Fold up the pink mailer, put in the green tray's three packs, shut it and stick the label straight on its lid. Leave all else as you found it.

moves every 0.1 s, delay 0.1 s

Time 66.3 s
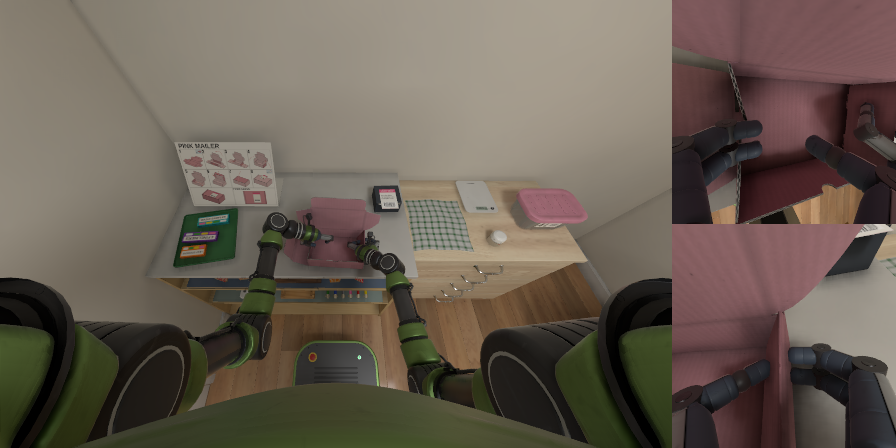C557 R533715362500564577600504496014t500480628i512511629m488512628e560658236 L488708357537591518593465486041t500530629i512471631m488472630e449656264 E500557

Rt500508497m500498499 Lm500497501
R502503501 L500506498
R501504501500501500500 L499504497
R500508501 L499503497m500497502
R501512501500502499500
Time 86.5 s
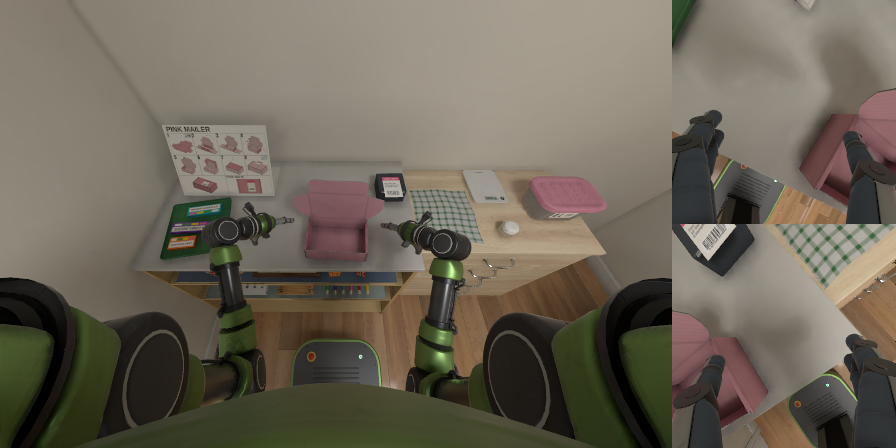C557 R561673343502591541582522447126t500425646i512574647m488574647e557658232 L447673350502591541587479544126t500575645i512426646m488426647e448658242 E500557

hold
Rt500508500i500492500m500492500 L481502508496493498500t500492500i500508500m500508500
Rt500512500i500488500m500488500 L463504518493485497500t500488500i500513500m500512500
Ri500489500m500489500 L448505526490478496500t500489500i500512500m500511500
Rt500510499i500490499m500489499 L444506529490476496500t500489500i500511500m500510500
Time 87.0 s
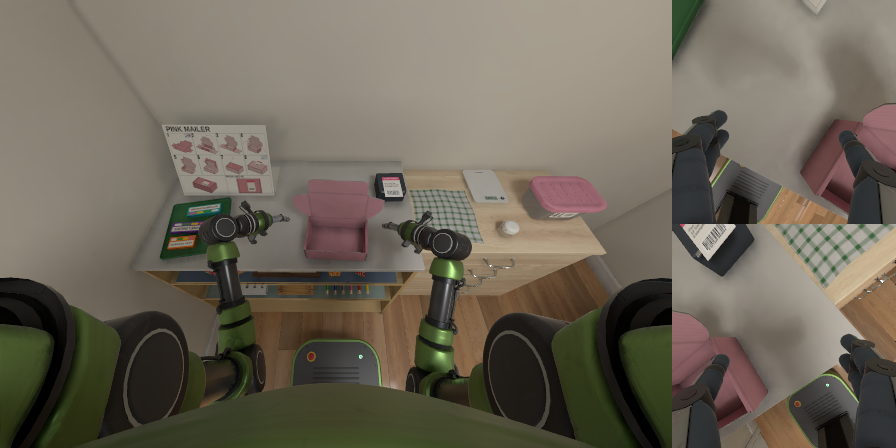C557 R561673343502591541582522447117t500432646i512567647m488566647e557658233 L442673352501593537584479550118t500568646i512434647m488434647e447658246 E500557

Rt500510500i500489500m500489500 L442505528490475496500t500489500i500512500m500511500
Rt500511500i500489500m500489500 L442505528491476496500t500489500i500512500m500510500
Rt500511500i500488500m500488500 L443504527491476496500t500489500i500511500m500510500
Rt500511500i500489500m500488500 L444505528492476496500t500489500i500512500m500511500
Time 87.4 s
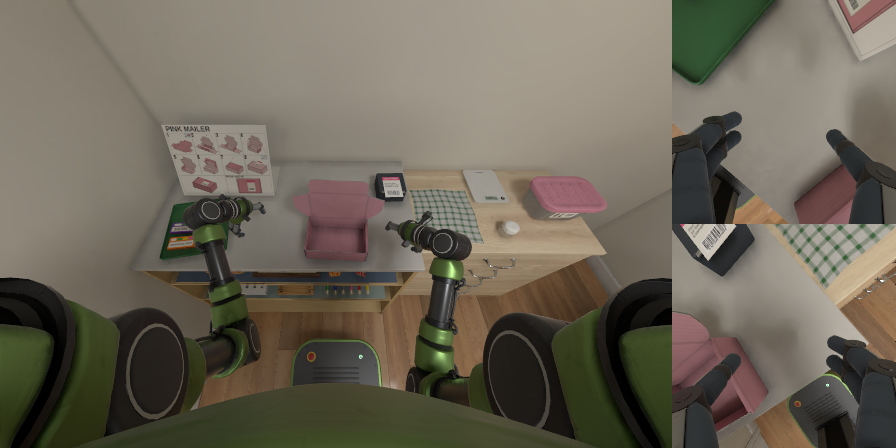C557 R561673343502591541582522447091t500445646i512553647m488553647e557658232 L423676362497597525565483574090t500555646i512448647m488446647e441656259 E500557

Rt500511500i500489500m500488500 L444505528492476496500t500490500i500505500m500511500
Rt500511500i500495500m500495500 L443505528493476497500t500496500i500505500m500504500
Rt500504500i500495500m500495500 L443505527493477497500t500496500i500503500m500504500
Ri500499500m500499500 L443504527494477497500i500504500
